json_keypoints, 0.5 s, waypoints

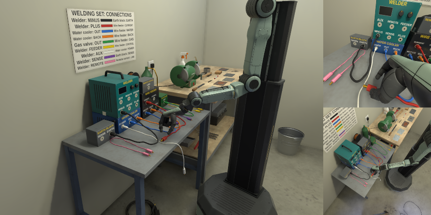R 471 -311 860, 44 5 -90, 10 -100 0, 19, tips 19 30 148, 20 83 150, 8 52 89, -13 49 80. Base. Camera 1358 482 1480, -68 -63 -37, -68 73 0
{"arm": {"points": [418.5, -316.3, 968.0, 469.1, -291.5, 860.3, 472.9, -330.2, 860.2], "thumb": [19.4, 29.7, 148.2], "index": [20.0, 83.0, 150.0], "middle": [7.9, 52.4, 89.5], "ring": [-13.4, 48.5, 79.8]}, "base": [0.0, 0.0, 0.000]}

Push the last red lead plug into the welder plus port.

{"arm": {"points": [422.6, -318.6, 950.9, 472.5, -292.4, 843.2, 477.2, -331.2, 843.0], "thumb": [19.3, 29.8, 148.2], "index": [19.7, 82.6, 150.0], "middle": [8.3, 52.7, 89.4], "ring": [-13.4, 48.8, 79.0]}}
